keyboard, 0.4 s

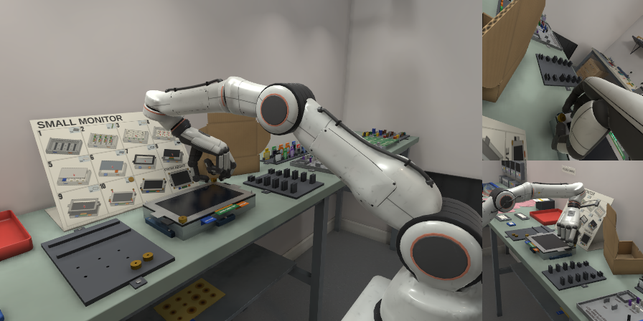R -92 298 879, 6 100 1, 99 -6 9, 14, tips 24 42 155, 25 92 157, 9 61 104, -14 58 91, -30 55 83. Base. Camera 339, 0 25 97, 100 2 0

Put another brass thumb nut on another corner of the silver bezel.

> a3 r14 s15 q5 middle 0 0 1 ring 0 -1 1 little 0 0 1
